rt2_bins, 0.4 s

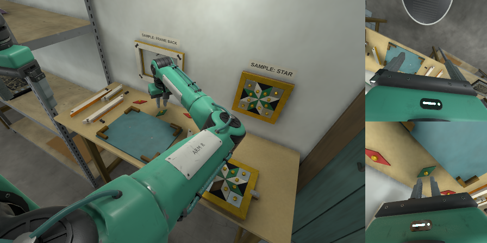R 737 -154 798, 15 11 -98, -58 82 0, 22. L 356 50 1059, 0 0 -100, 0 100 0, 110. Camera 83 -368 1325, 72 12 -68, 20 -98 4

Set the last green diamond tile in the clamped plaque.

0 130 130 119 128 128 128 205 128 128 128 128 128 128 0
